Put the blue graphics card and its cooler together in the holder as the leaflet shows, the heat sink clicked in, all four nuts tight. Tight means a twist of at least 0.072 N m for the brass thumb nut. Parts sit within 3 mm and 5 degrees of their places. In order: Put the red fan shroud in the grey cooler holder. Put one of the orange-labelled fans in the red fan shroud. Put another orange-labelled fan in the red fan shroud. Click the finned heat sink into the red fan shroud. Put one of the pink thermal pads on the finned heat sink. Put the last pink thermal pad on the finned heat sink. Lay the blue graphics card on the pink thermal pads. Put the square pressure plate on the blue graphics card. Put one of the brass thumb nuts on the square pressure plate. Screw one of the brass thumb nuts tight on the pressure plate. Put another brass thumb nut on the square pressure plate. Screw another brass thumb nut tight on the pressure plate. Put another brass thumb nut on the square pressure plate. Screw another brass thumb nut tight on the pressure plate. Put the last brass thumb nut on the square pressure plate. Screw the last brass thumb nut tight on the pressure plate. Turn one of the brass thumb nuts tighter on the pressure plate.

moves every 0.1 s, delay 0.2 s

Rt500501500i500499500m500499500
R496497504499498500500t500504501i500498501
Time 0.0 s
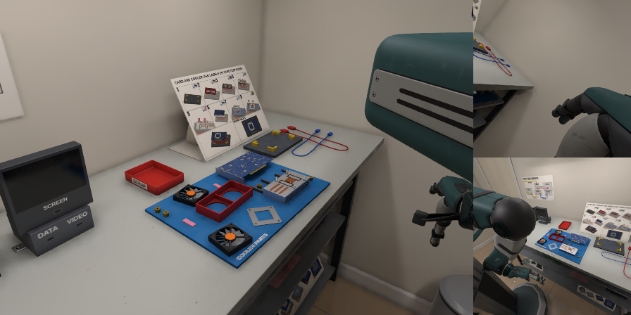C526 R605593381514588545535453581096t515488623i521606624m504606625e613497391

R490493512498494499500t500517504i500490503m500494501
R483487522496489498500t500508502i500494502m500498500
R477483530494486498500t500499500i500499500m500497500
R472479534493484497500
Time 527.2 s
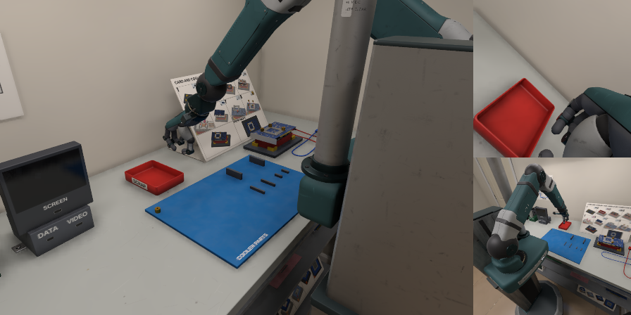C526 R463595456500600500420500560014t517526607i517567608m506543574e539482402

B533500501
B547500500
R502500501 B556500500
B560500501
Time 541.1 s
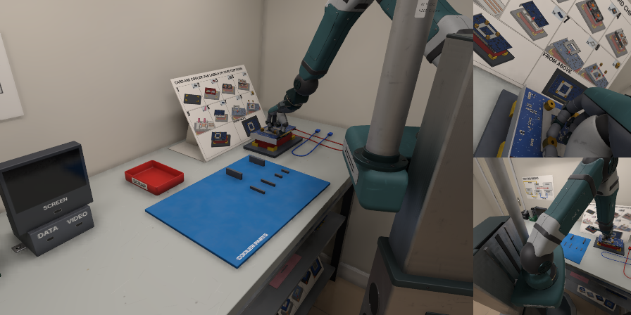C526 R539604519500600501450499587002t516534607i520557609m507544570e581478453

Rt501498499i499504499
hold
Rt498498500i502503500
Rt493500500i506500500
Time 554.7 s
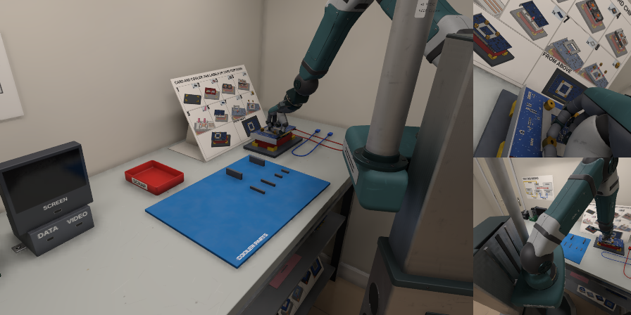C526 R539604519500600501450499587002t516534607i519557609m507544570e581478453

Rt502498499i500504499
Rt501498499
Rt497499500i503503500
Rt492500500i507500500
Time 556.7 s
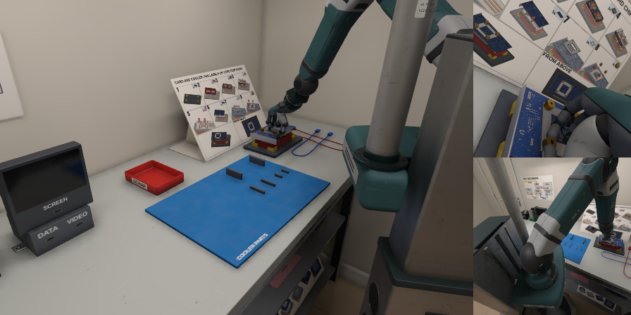C526 R539604519500600501450499587002t517534607i520557610m507544570e581478453

Rt502498499i499504499
Rt499498500i502503500
Rt494499500i505501500
Rt490501500i509498500
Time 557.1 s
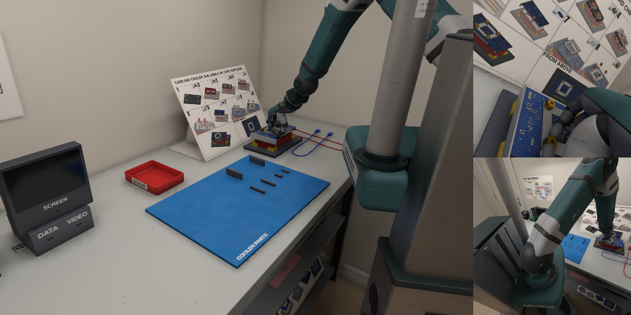C526 R539604519500600501450499587005t519532606i518560609m507544570e581478453

Rt490502500i508496500
Rt494503500i504495499
Rt500505500i499494499
Rt504507499i496493498
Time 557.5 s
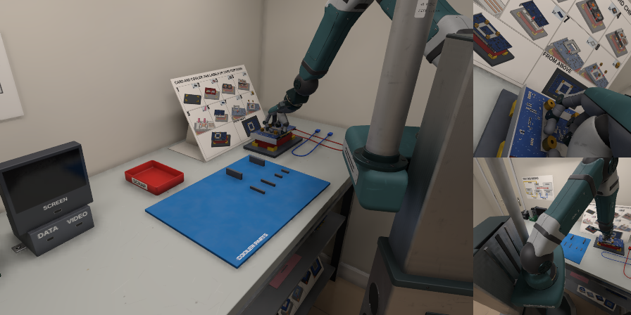C526 R539604519500600501450499587004t508533606i528558609m507544570e581478453

Rt505507498i496493498
Rt505504499i497495498
hold
Rt506504498i496496497
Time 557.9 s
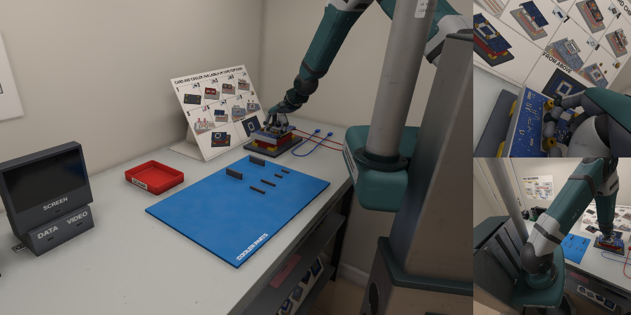C526 R539604519500600501450499587000t509536607i526554609m507544570e581478453

Rt507504497
Rt507504497i495496497
Rt507505497
Rt506505497i497495497
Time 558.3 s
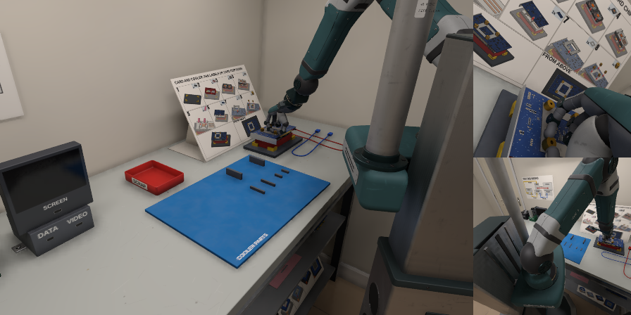C526 R539604519500600501450499587000t512535607i524556609m507544570e581478453

hold
Rt504506497
Rt502499499i499502499
Rt502498499i499504499
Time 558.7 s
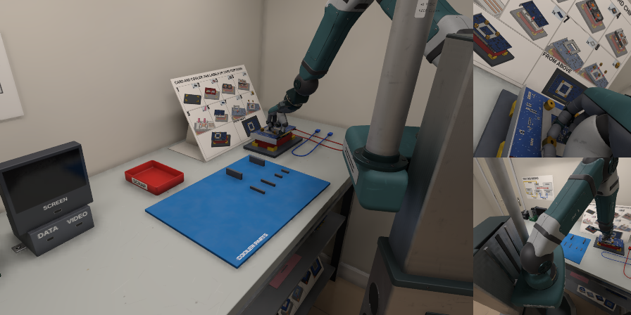C526 R539604519500600501450499587002t517534607i519557609m507544570e581478453

Rt500498500
Rt496499500i504502500
Rt491500500i507499500
Rt489502500i509497500
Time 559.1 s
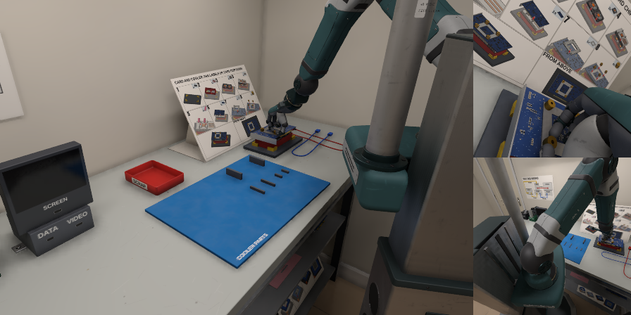C526 R539604519500600501450499587006t519532606i518561608m507544570e581478453

Rt492503500i506496500
Rt498504500i502495500
Rt503506499i497493499
Rt505507498i495492497
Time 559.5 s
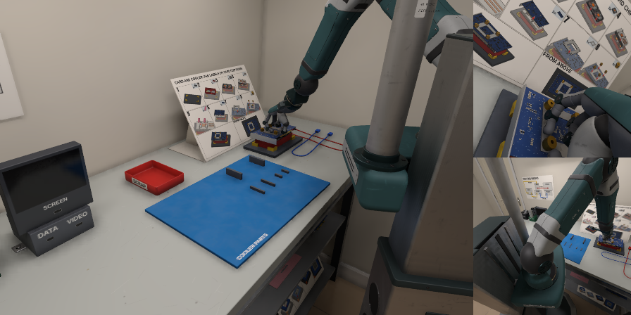C526 R539604519500600501450499587002t507534607i528558609m507544570e581478453

Rt505505499i496495498
Rt505504499
Rt506504498
Rt506504498i497496497
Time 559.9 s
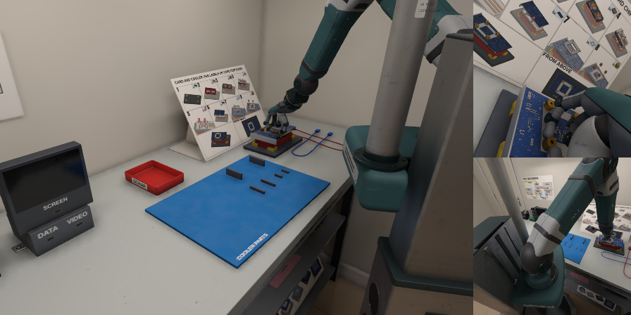C526 R539604519500600501450499587000t509536607i525555609m507544570e581478453

Rt506504497i496496496
Rt507504497i496496497
Ri496495497
Rt506505497
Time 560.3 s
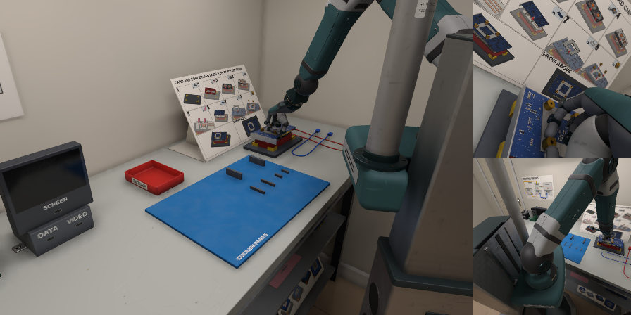C526 R539604519500600501450499587001t513535607i522556609m507544570e581478453

hold
Rt502499499i499500499
Rt501498499i499504499
hold
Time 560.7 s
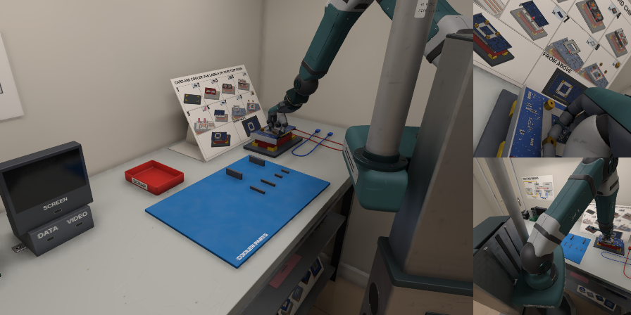C526 R539604519500600501450499587002t518534607i518557609m507544570e581478453

Rt498499500i503503500
Rt493500500i506500500
Rt490501500i510497500
Rt490502500
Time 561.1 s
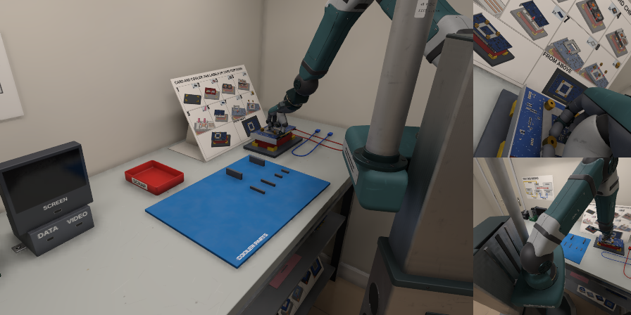C526 R539604519500600501450499587006t517532606i519561609m507544570e581478453

Rt495503500i503495499
Rt501505500i498494499
Rt505507499i496492498
Rt506506499i496494498
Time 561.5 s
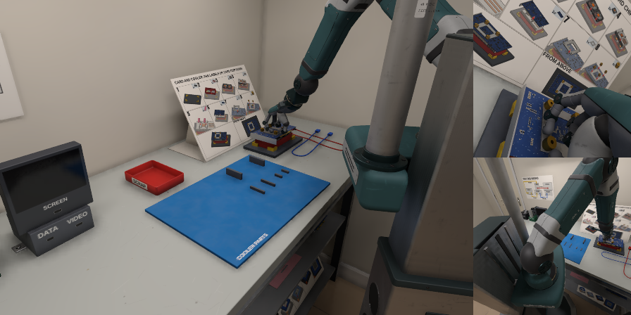C526 R539604519500600501450499587002t507534606i528557608m507544570e581478453

hold
Rt505504498
Rt506504498i497496497
Ri496496497
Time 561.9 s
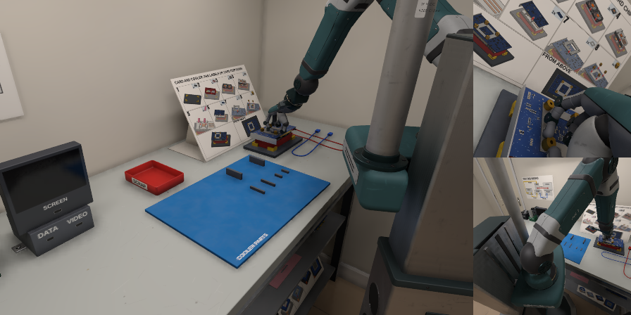C526 R539604519500600501450499587000t510536607i525555609m507544570e581478453

Rt507504497i496496497
Rt507505497i496496497
Ri497495497
Rt505505497
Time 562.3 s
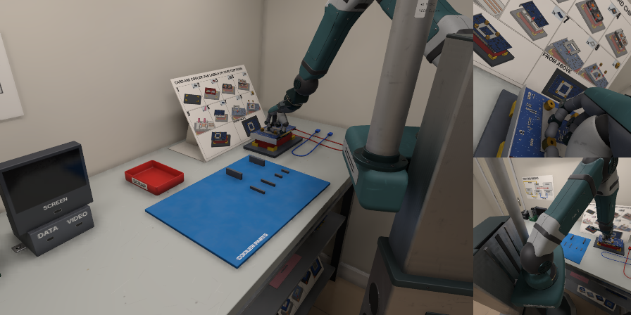C526 R539604519500600501450499587001t514534607i522556609m507544570e581478453

Rt503505497
Rt502503498i500498498
Rt501499499i499502499
Rt502497500i499504500
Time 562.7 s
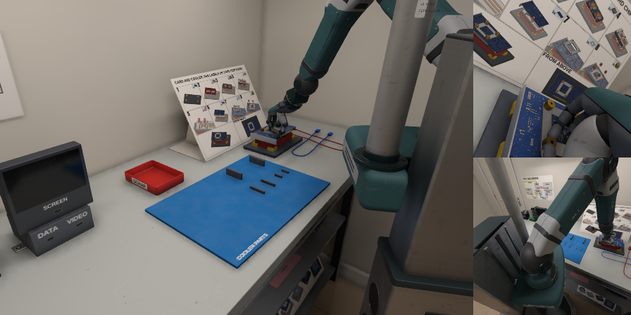C526 R539604519500600501450499587002t517534607i519557609m507544570e581478453

hold
Rt500499500
Ri501501500
hold
Ri500501500
Rt499499500i499502499m500500503
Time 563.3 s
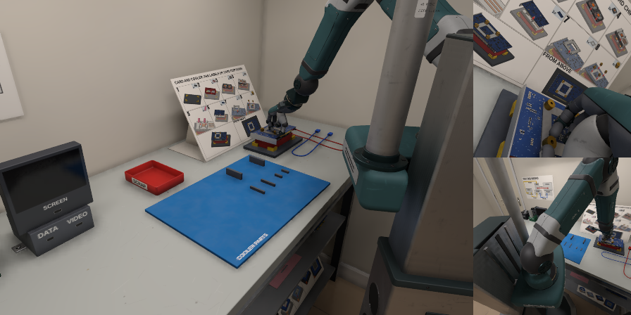C526 R539604519500600501450499587006t518531606i518561609m507544570e581478453

Rm500499504
Rt499501500i500497499
Rt500505500i501495500
hold
Rt500503500i500495500
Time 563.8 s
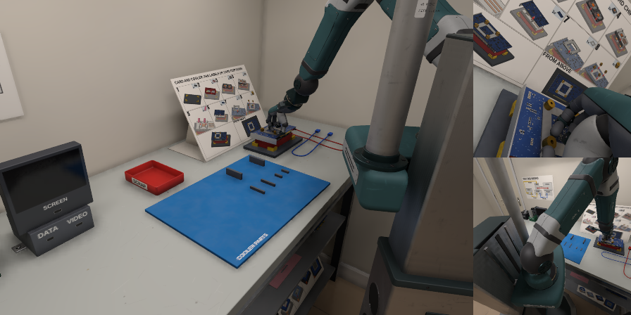C526 R539604519500600501450499587007t517531606i518562608m507543574e581478453

Rt500499499i500499499
Rt500501498i500497498m500500499
Rt501503497i501496497m500500497
Rt501504498
Rm500500497
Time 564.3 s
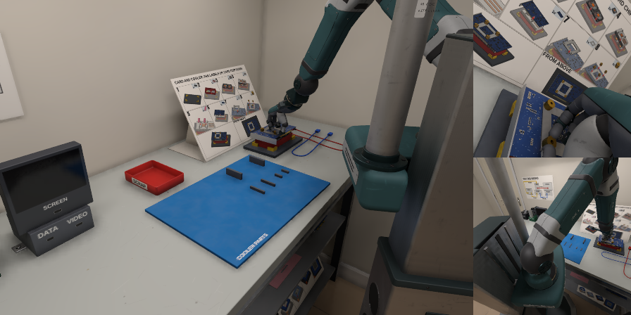C526 R539604519500600501450499587003t517533606i518558608m507543574e581478453

Rm500500497
Rt500503499m500500497
Rm500500497
hold
Ri501496498m500500497
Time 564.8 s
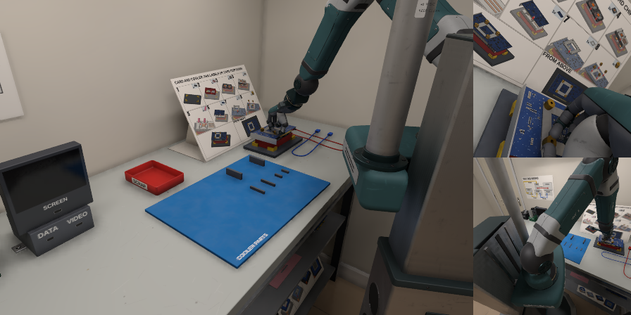C526 R539604519500600501450499587002t518534606i519558608m507543569e581478453

hold
Rm500500497
hold
hold
Rm500501499
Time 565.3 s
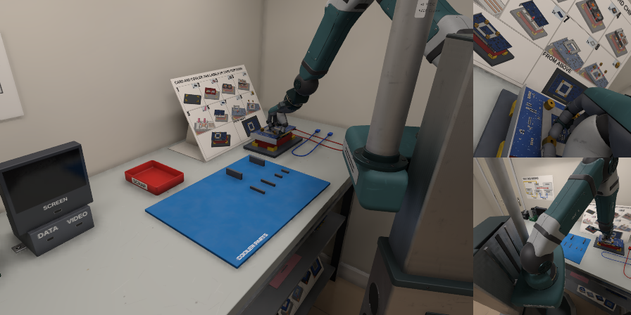C526 R539604519500600501450499587002t518534606i519558608m507543564e581478453

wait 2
Rt500504498i500497498m500500501
Rt500499500i500503500m500499502
Rt500498500i501505500m500499503
Rt497498500i503504500m500500503
Rt494500500i507501500m500500503
Rt491501500i509497500
Rt491502500m500500502
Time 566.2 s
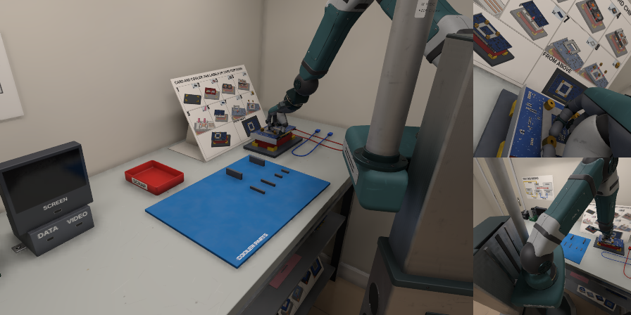C526 R539604519500600501450499587006t517532606i520562607m507543566e581478453

Rt496503500i502495500
Rt501506499i498494499
Rt505508498i496492498m500500501
Rt506506499i496494498
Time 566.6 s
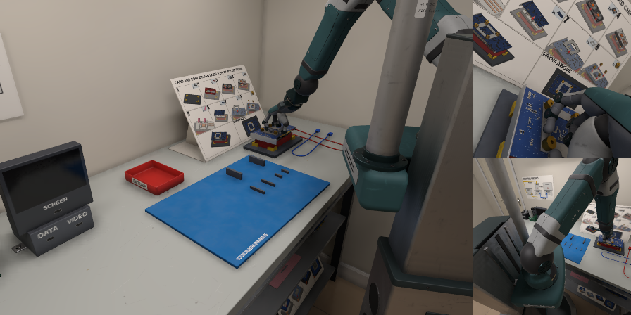C526 R539604519500600501450499587002t507534606i528559608m507543569e581478453

Rt505504499m500500501
Rt505504498
Rt506504497i496496497m500500501
Rt507504497i496497497
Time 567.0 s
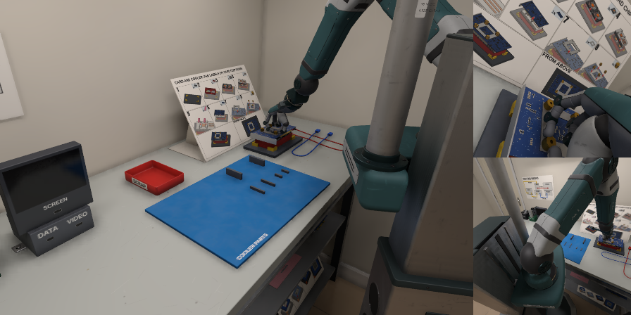C526 R539604519500600501450499587000t510537607i526555608m507543570e581478453

Rt507504497i495497497
Rt507505497
Ri497495497
Rt505505497
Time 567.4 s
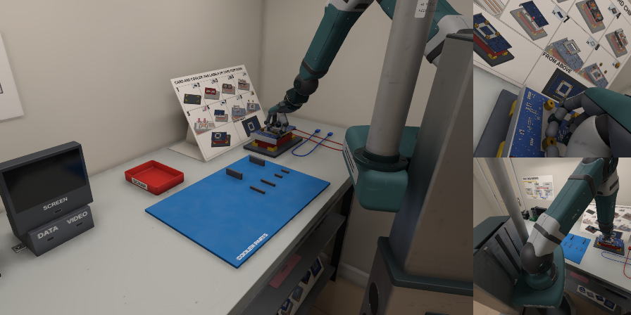C526 R539604519500600501450499587000t514535606i522557608m507543571e581478453

Rt503499500i499500500
Ri499503500
Rt501498500i499505500
Rt499498499i502504499
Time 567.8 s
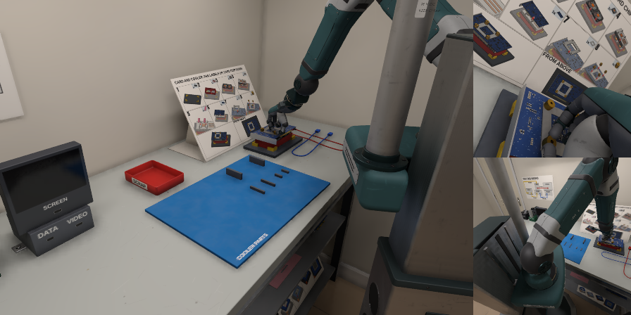C526 R539604519500600501450499587002t518534606i518558608m507543571e581478453

Rt494499499i505501499
Rt490501500i509498500
Rt490502500i509496500
Rt494503500i505496500
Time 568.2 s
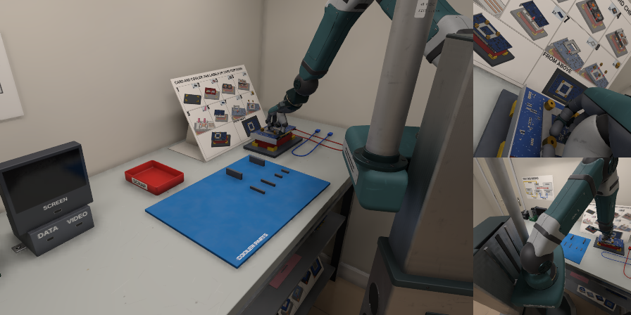C526 R539604519500600501450499587006t517532606i520562607m507543571e581478453

Rt499505499i500494499
Rt503507499i496493498
Rt505507499i496493498
Rt505504499
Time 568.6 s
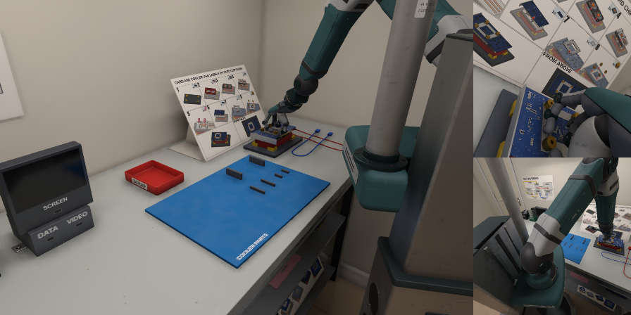C526 R539604519500600501450499587001t508535606i528557607m507543571e581478453

Ri497496498
Rt506503498i496497498
Rt507504498
Rt507504498i496497498
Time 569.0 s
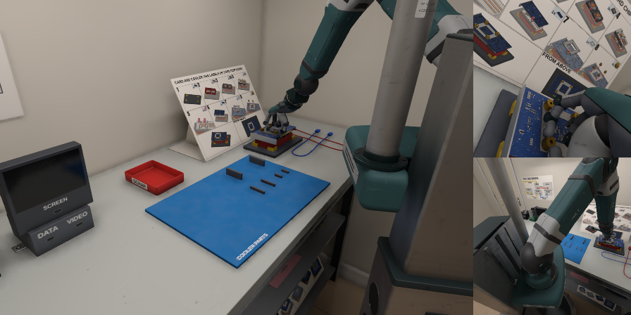C526 R539604519500600501450499587000t510537606i526555608m507543571e581478453

Rt507505497i496496497
Rt506505497
Rt506505497i498495497
hold
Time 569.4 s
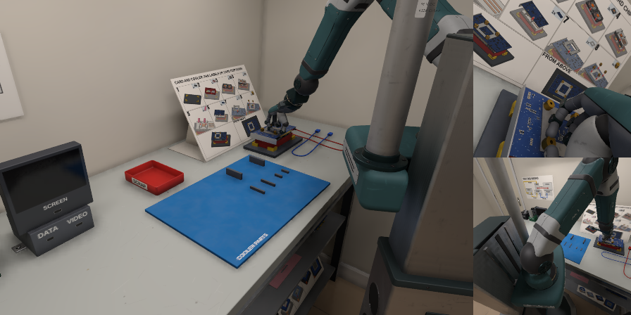C526 R539604519500600501450499587001t514535607i522557608m507543571e581478453

Rt503499500i499502500
Rt502498499i499505499
Rt501497500i500505500
Rt496498500i503503500
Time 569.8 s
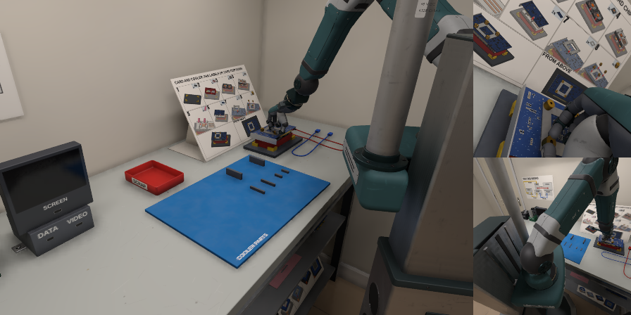C526 R539604519500600501450499587002t518534606i519558608m507543571e581478453

Rt492500500i508499500
Rt489502500i510496500
Rt492503500i507495500
Rt497504500i502495499
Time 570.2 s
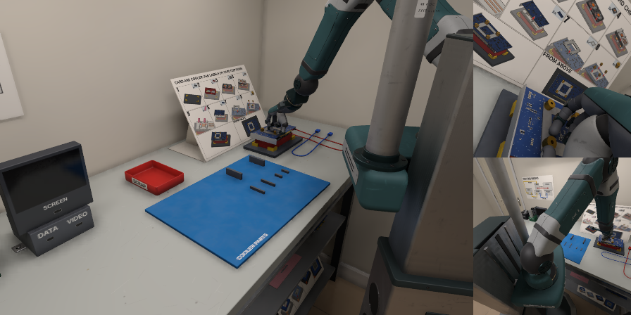C526 R539604519500600501450499587007t515531606i522562608m507543571e581478453

Rt502506499i497494498
Rt504508498i495493497
Rt505505499
Ri497496499
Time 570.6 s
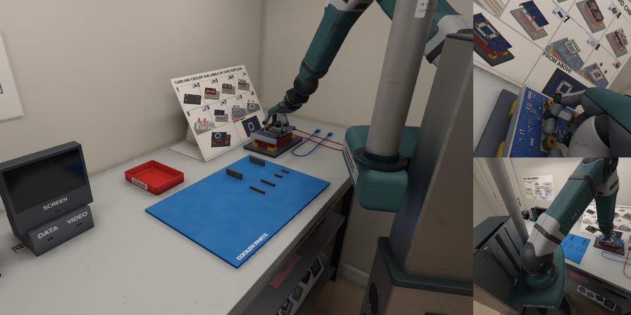C526 R539604519500600501450499587000t509536606i527556607m507543571e581478453

Rt506504498i497496498
Rt506504498i497496498
Rt506504497i496496497
Rt507504497i496496497
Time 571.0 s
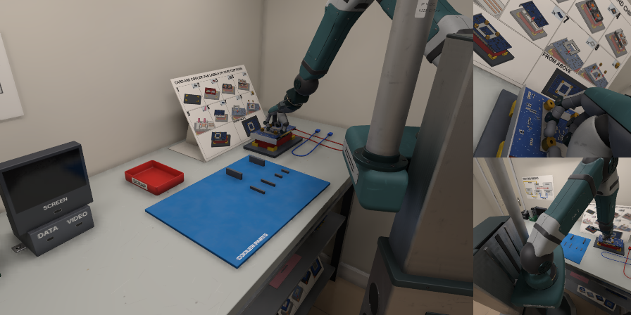C526 R539603519500600501450499587000t510536607i525555608m507543571e581478453

Ri496496497
Rt506505497
hold
Rt503499500i499501500
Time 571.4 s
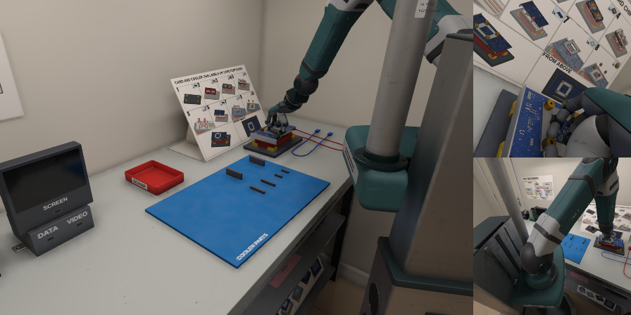C526 R539604519500600501450499587001t515534606i521557608m507543571e581478453

Rt502498500i499504500
Rt501497500i499505500
Rt498498499i502503499
Rt493500500i506500500
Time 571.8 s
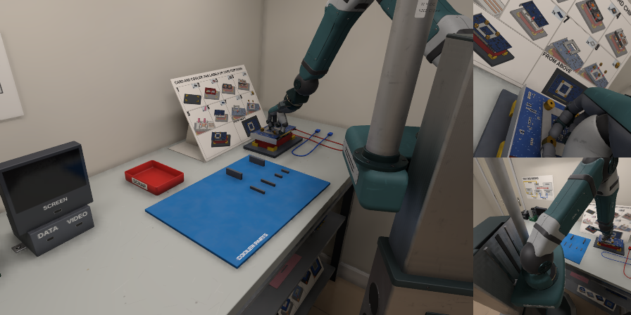C526 R539604519500600501450499587003t519533606i518559608m507543571e581478453

Rt490502500i509497500
Rt490503500i508496500
Rt495503500i504496500
Rt501505499i500494499
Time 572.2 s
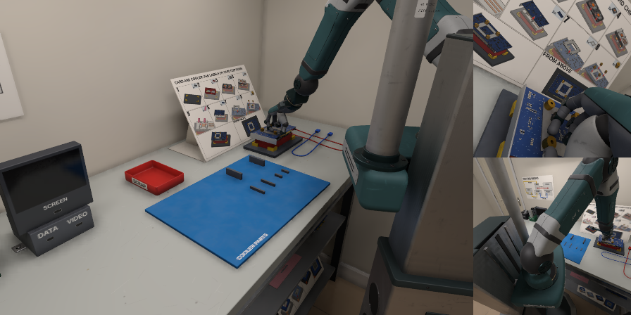C526 R539604519500600501450499587005t513532606i524561608m507543571e581478453

Rt504507499i496493498
Rt506506499i496494498
hold
Rt505504498i497496498
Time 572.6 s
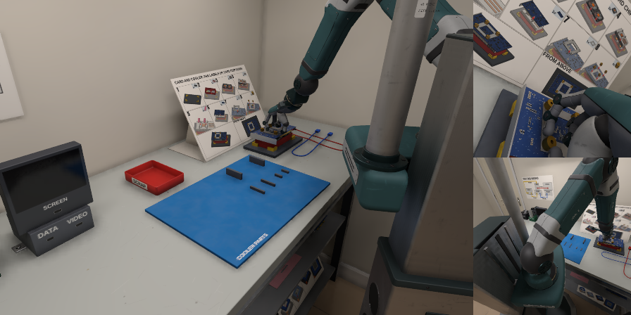C526 R539604519500600501450499587000t509536606i527555607m507543571e581478453

Rt505504498i496496497
Rt506504497
Rt507504497i496496497
Rt507504497i496496497
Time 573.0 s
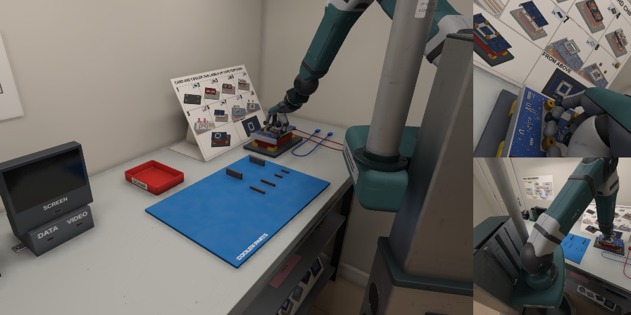C526 R539604519500600501450499587000t511536607i525556608m507543571e581478453

Rt507505497
Ri498495497
Rt503499500i499500499
Ri499502499
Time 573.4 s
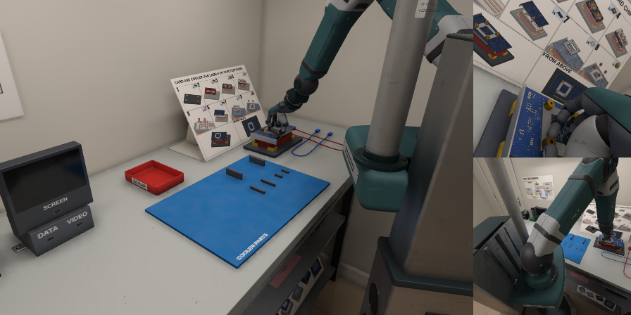C526 R539604519500600501450499587001t516535606i520558608m507543571e581478453

Rt502497499i499505499
Rt500498500i501504500
Rt495499500i504502500
Rt491501500i508499500
